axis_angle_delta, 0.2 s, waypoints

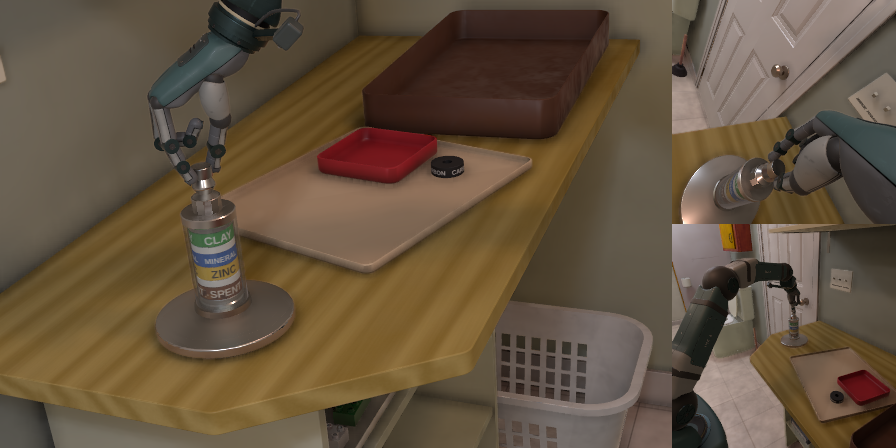R 723 220 190, 0 0 -100, 96 30 0, 1, tips 4 34 125, 27 57 126, 7 44 77. Base. Camera 374 1158 565, 20 -89 -42, -98 -17 -10

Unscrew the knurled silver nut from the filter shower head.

position: 0.1 0.0 -0.1; rotation: -0.90 -0.01 -0.43 0.2; gripper: 0.3; thumb: -0.4 -0.1 0.0; index: 0.3 0.0 0.0; middle: 0.0 0.0 0.0
base: 0.0 0.0 0.0
